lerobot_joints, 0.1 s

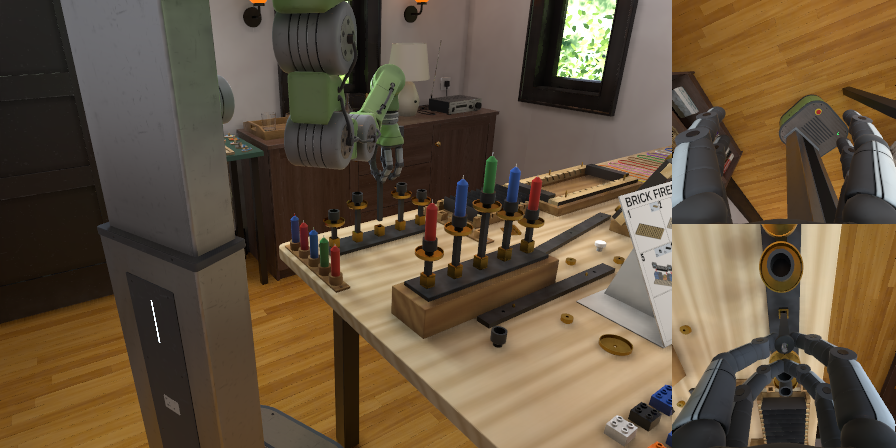R joints -15 2 65 44 123 144 73, 538 -79 186, 0 -1 -100, 43 90 0, 6, tips 18 -10 146, 18 12 146, -18 4 147, -18 -6 146. L joints 80 -44 64 92 59 -146 113, 129 464 127, 0 0 -100, 70 -71 0, 126, tips 18 74 147, 18 -74 147, -18 -74 147, -18 74 147. Torso joints 739. Base. Camera -593 -709 599, 75 53 -40, 57 -82 -2
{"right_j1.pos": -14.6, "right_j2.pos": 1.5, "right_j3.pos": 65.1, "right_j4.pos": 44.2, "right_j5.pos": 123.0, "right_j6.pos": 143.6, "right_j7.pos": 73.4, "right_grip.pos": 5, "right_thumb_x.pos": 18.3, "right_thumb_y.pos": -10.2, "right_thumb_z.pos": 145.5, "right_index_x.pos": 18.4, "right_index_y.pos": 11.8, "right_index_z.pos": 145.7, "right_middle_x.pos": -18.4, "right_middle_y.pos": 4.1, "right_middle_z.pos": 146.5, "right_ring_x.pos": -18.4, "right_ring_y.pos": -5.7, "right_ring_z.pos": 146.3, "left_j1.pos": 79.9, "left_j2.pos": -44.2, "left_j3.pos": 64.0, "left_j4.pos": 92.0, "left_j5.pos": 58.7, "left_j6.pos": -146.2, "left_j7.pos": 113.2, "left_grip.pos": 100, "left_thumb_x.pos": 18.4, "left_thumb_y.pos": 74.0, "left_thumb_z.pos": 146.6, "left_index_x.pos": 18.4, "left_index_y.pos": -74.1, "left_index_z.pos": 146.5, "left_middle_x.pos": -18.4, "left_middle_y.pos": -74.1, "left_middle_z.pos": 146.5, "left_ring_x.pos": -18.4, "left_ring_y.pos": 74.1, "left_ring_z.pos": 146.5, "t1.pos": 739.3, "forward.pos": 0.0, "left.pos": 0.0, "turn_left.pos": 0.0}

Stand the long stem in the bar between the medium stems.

{"right_j1.pos": -14.3, "right_j2.pos": 1.1, "right_j3.pos": 64.8, "right_j4.pos": 45.1, "right_j5.pos": 123.7, "right_j6.pos": 143.1, "right_j7.pos": 73.6, "right_grip.pos": 0, "right_thumb_x.pos": 18.3, "right_thumb_y.pos": 7.7, "right_thumb_z.pos": 136.3, "right_index_x.pos": 18.4, "right_index_y.pos": -14.7, "right_index_z.pos": 131.3, "right_middle_x.pos": -18.4, "right_middle_y.pos": -24.9, "right_middle_z.pos": 128.1, "right_ring_x.pos": -18.4, "right_ring_y.pos": 23.2, "right_ring_z.pos": 129.0, "left_j1.pos": 80.0, "left_j2.pos": -44.2, "left_j3.pos": 64.0, "left_j4.pos": 92.0, "left_j5.pos": 58.7, "left_j6.pos": -146.2, "left_j7.pos": 113.2, "left_grip.pos": 100, "left_thumb_x.pos": 18.4, "left_thumb_y.pos": 74.0, "left_thumb_z.pos": 146.6, "left_index_x.pos": 18.4, "left_index_y.pos": -74.1, "left_index_z.pos": 146.5, "left_middle_x.pos": -18.4, "left_middle_y.pos": -74.1, "left_middle_z.pos": 146.5, "left_ring_x.pos": -18.4, "left_ring_y.pos": 74.1, "left_ring_z.pos": 146.5, "t1.pos": 739.3, "forward.pos": 0.0, "left.pos": -0.2, "turn_left.pos": 0.0}
